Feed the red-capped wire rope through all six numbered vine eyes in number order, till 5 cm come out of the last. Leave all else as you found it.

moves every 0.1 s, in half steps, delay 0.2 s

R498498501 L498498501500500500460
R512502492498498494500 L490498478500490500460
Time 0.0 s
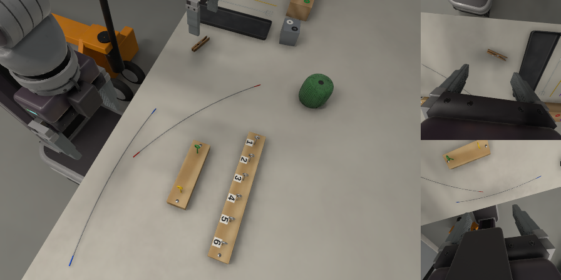C564 R454592305500600500455500411094e410485325 L500612400500600500546500589094e464497411

R536508479496492487500 L480496443500476500460
R558514463494488479500 L470494415500466500476
R576516452490484472500 L465494398500460500500
R585516447489482468500 L461496393500456500500
R590514445488480466500 L461496393498456499500
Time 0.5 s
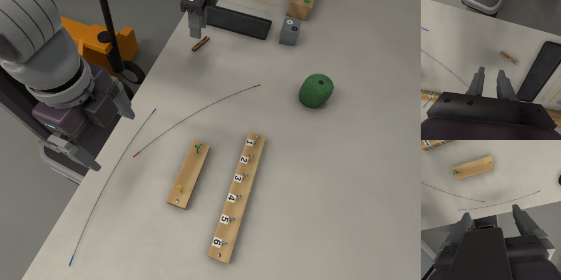C564 R465595298513599496462501408094e413489322 L495612384500600500524500597030e460497402

R593510447488480466500 L462498394498456499500
R593508447488482464500 L462500394498456501500
R595506446488482464500 L461504393498456501500
R592504445488480464500 L461506393498456501500
R593500447488480464500 L461514393498454501500
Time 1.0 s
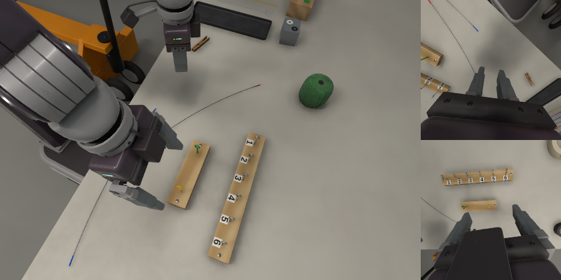C564 R492599282545589491481500402094e419501314 L484612353500600501480499598030e453501385

R591496447488480464500 L462524394498454499500
R582494454491484467500 L467544407498456499500
R569492464492486471500 L472562425498458501500
R543492477495490481500 L480570452498464501500
R518494491 L489568476498470499500
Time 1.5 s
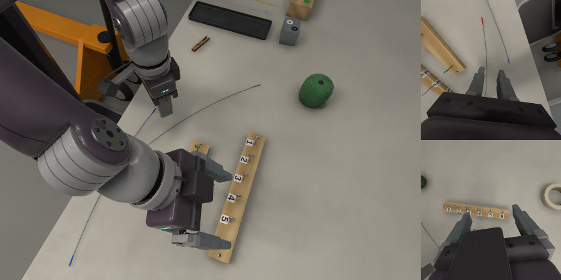C564 R512599270566575493495496400094e423521307 L476621330500600501446499584030e447516370

L495546491496480499500
R499496504 L498520499
L501502502498498499500
hold
hold
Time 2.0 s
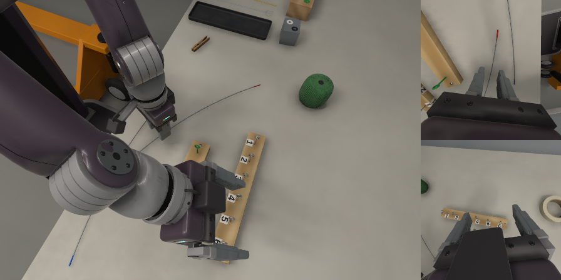C564 R514599269569572494496495400094e423524306 L474632327500600500434500575030e447525367

hold
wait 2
R497496505 L499496504
hold
R497496505
hold
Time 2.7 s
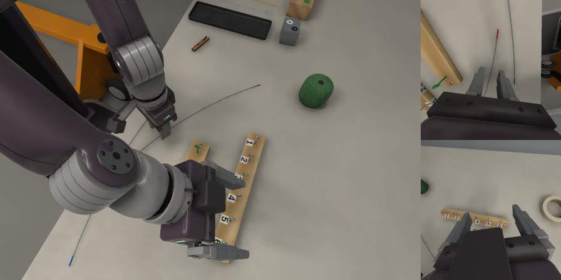C564 R514599269569572493496495400094e423524306 L474631327500600500434500575030e447524367

hold
L498518507500500500484
L499538511
L501538510
L500526506
L499516502
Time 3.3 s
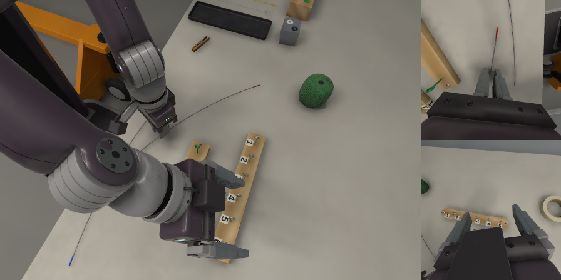C564 R514599269569572493496495400094e423524307 L474637328500600500434500575014e448529367

L497514503
hold
hold
L497516503
L497516503500500500495
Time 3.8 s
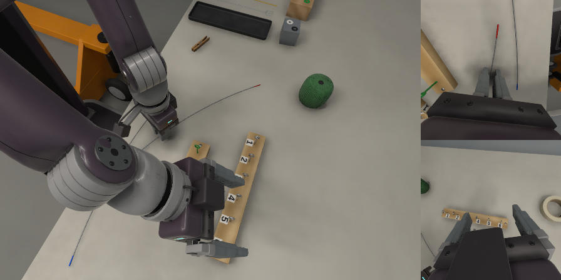C564 R514598269569572493496494400094e423524307 L475638328500600500434500575014e448530367

hold
L499516502502500499497
hold
L502500499500500500500
hold
